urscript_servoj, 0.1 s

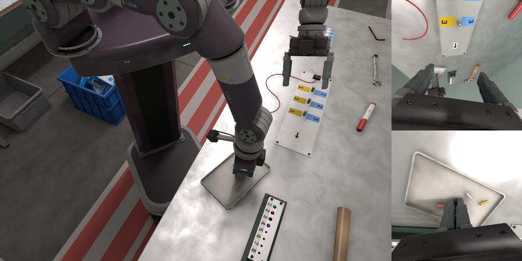R joints -37 65 15 74 0 26 -15, 428 90 21, 1 1 -100, -79 62 0, 7. L joints 59 7 63 101 -97 -39 -20, 318 348 152, 56 -29 -78, 77 54 35, 94. Torso joints 788. Camera 674 -161 691, -52 25 -82, 44 90 -1
servoj([-0.6477, 1.1364, 0.2558, 1.2900, -0.0003, 0.4459, -0.2579]) # right
rq_move(235) # right
servoj([1.0333, 0.1308, 1.1005, 1.7546, -1.7010, -0.6864, -0.3478]) # left
rq_move(0) # left
set_torso([0.788])

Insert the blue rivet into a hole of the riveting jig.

servoj([-0.6485, 1.0773, 0.2641, 1.3333, -0.0611, 0.4309, -0.2810]) # right
rq_move(255) # right
